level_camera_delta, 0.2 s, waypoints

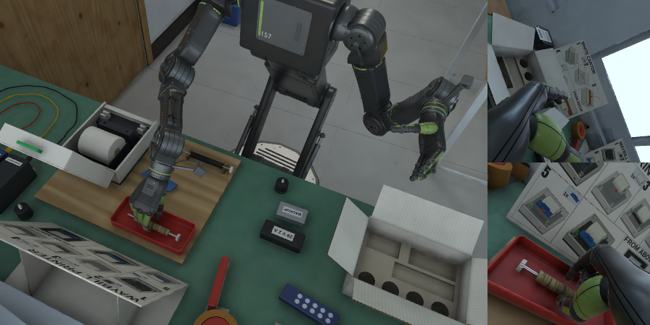R -193 962 529, -7 98 -16, -43 -18 -88, 13, tips 15 27 124, 15 68 125, 6 42 72, -10 41 64, -21 39 59. L 415 694 584, -89 -1 -46, -42 -35 84, 96, tips 15 12 123, 21 -106 124, 4 -106 125, -13 -107 122, -28 -104 102. Base. Camera 1004, 4 79 61, 100 -5 0

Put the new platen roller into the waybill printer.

R507475511499500501502t500498500i500500500m500500500r500500502l500500500 L500500500500500500500 B500500500
